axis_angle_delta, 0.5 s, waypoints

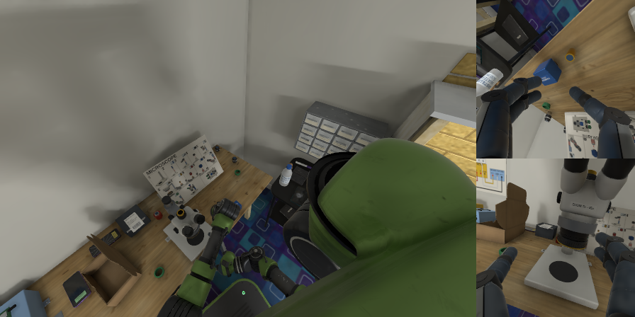R 346 -47 900, 88 47 6, 43 -85 29, 113, tips 0 -66 146, 12 64 146, -12 64 146. L 450 -240 874, 23 -47 -85, 55 79 -28, 40, tips 0 29 145, 12 -28 146, -12 -28 146. Base. Camera 96 -49 1707, 55 -40 -73, -59 -81 0

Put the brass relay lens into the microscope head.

right gripper: 11.3; thumb: 0.0 0.0 0.0; index: 0.0 0.0 0.0; middle: 0.0 0.0 0.0
left position: 0.1 -0.3 -2.9; rotation: 0.52 -0.02 -0.86 43.2; gripper: 4.0; thumb: 0.0 0.0 0.0; index: 0.0 0.1 0.0; middle: 0.0 0.1 0.0
base: 0.0 0.0 0.0
